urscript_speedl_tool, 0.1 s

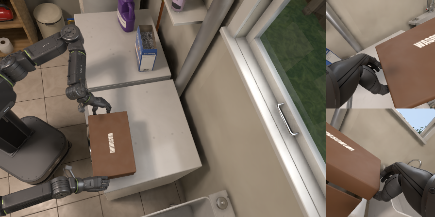R -69 1176 143, 36 92 16, 92 -37 8, 33, tips 12 16 104, 18 62 106, 3 62 106, -10 63 102, -23 65 92. L -102 1181 478, 9 95 -29, -95 0 -30, 48, tips 12 -9 104, 18 -70 105, 3 -70 106, -11 -70 102, -23 -72 92. Camera 1340, 17 90 41, 98 -19 0

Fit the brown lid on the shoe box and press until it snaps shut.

speedl(in_tool([-0.006, -0.015, 0.027, -0.25, 0.22, 0.00]), a=5) # right
rq_move(142) # right
set_thumb([0.000, 0.000, 0.000]) # right
set_index([0.000, 0.000, 0.000]) # right
set_middle([0.000, 0.000, 0.000]) # right
set_ring([0.000, 0.000, 0.000]) # right
set_little([0.000, 0.000, 0.000]) # right
speedl(in_tool([0.004, 0.015, -0.018, 0.20, -0.14, 0.07]), a=5) # left
rq_move(101) # left
set_thumb([0.000, 0.000, 0.000]) # left
set_index([0.000, 0.000, 0.000]) # left
set_middle([0.000, 0.000, 0.000]) # left
set_ring([0.000, 0.000, 0.000]) # left
set_little([0.000, 0.000, 0.000]) # left
